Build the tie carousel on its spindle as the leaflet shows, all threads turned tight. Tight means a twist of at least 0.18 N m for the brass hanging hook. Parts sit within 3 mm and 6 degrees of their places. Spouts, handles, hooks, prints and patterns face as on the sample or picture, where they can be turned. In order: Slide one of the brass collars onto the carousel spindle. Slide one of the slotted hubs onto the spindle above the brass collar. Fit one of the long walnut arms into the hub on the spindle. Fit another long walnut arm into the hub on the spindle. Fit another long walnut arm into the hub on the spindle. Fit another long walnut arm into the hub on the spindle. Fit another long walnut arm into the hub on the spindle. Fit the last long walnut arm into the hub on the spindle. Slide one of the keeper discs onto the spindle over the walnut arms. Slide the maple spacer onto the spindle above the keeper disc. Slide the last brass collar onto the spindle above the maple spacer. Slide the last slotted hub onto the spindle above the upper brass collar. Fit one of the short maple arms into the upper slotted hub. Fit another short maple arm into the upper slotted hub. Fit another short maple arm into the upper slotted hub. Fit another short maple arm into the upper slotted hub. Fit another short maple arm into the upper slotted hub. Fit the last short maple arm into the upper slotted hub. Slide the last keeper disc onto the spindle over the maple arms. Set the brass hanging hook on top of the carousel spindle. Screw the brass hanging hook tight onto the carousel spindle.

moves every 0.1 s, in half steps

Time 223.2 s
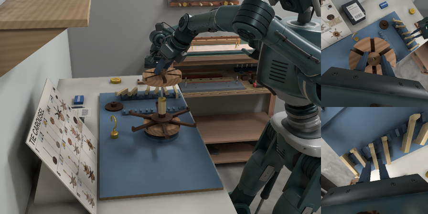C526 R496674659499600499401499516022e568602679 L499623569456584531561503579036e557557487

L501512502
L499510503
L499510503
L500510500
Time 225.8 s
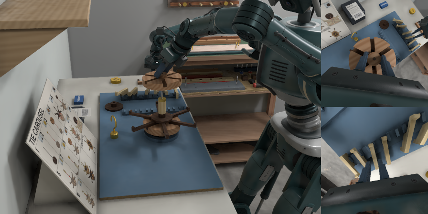C526 R496674659499600499401499516022e568602680 L499627569454583532561503579036e556558487

L502510499501500502500
L504508500502500504500
hold
hold
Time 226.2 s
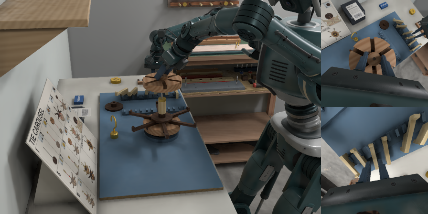C526 R496674659499600499401499516022e568602679 L500628569453582533561504579036e557558488

L500500500502500499500
hold
hold
L500506500502500504500
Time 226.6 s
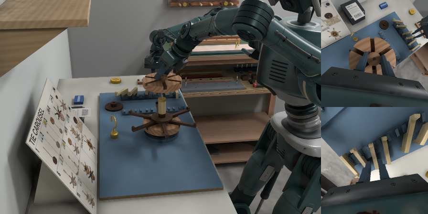C526 R496674659499600499401499516022e568602679 L499629569453582533561503579036e556558487

L501518502502500505500
L501528502
L501536502503500503500
L501542502
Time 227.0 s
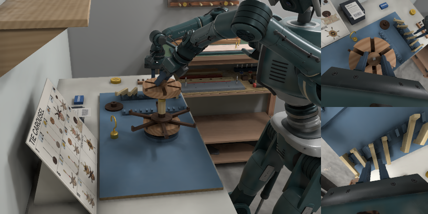C526 R496674659499600499401499516022e568602679 L499635569450579535561504579036e556559488

L501544502
L501534502
L501522502499500498516
L501510502
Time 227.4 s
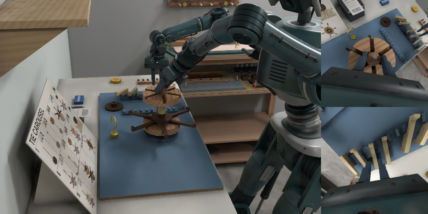C526 R496674659499600499401499516022e568602679 L499642569451580535561503579045e554561490

L500502500500500500500
hold
hold
hold
R498514501498500501500 L500500500
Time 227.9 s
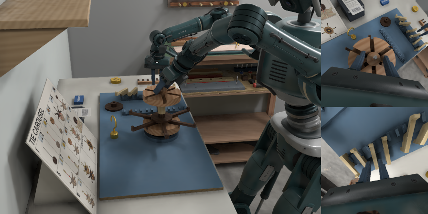C526 R496674659499600499401499516022e568602680 L499642569451580535561503579052e554562490

R498526501498502501500
R498532501
R499528498
R500518500
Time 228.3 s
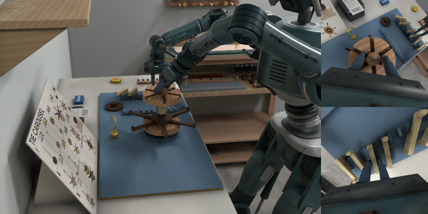C526 R496680659498600498401499516022e567603679 L499642569451580535561503579052e554562490

hold
R500500500
R500498500498500501478
hold
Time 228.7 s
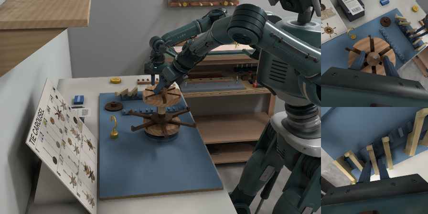C526 R496681659498600497401498516018e566603679 L499642569451580535561503579052e554562490

R500500500500500500500
hold
hold
hold
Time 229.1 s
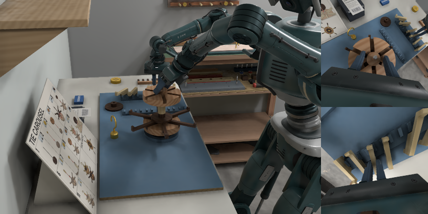C526 R496681659498600498401498516011e567603679 L499642569451580535561503579052e554562490

R500478500 L507482495e511482495
R501452497500498500500 L513464485
R503426483500494500500 L522460460
R508418464500486500500 L527472433
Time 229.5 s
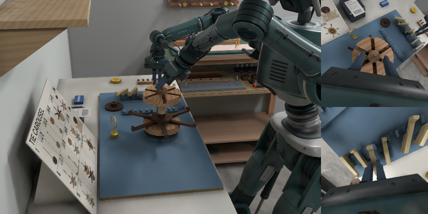C526 R496672658498600497401498514011e568602680 L502636565450580535561503579052e557557486

R511426436502474499500 L524492411501498502500
R517446416502466499500 L521510403e532486424
R519454404500462500500 L519516400500498500500e535494421
R518454402500460500500 L521516399502498499500e536502418
